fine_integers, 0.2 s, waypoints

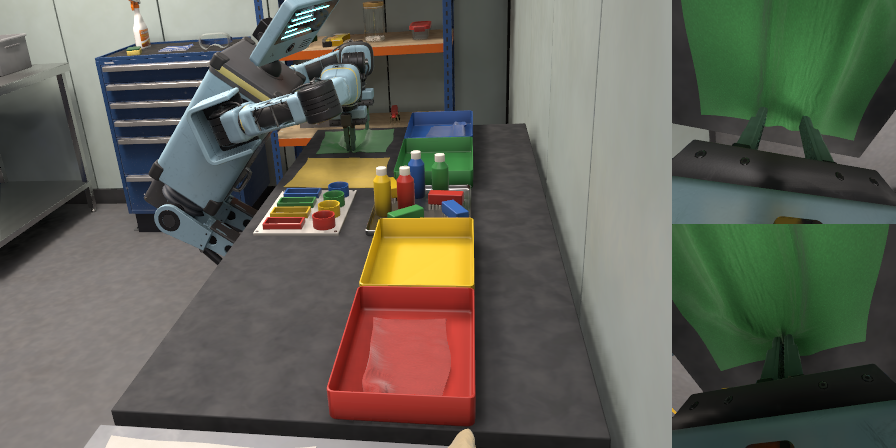R 414 -77 14, 1 0 -100, 100 -2 1, 4. L 415 120 24, 0 1 -100, -100 3 0, 46. Base. Camera 711 -2056 618, -17 90 -39, 99 15 -8
41370,-7660,1376,22405,21916,204,368,41525,12009,2428,-21831,22496,57,4591,0,0,0

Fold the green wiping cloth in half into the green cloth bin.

41329,-7758,1077,22384,21921,126,543,41525,12008,1663,-21834,22497,68,4591,-2,6,-1
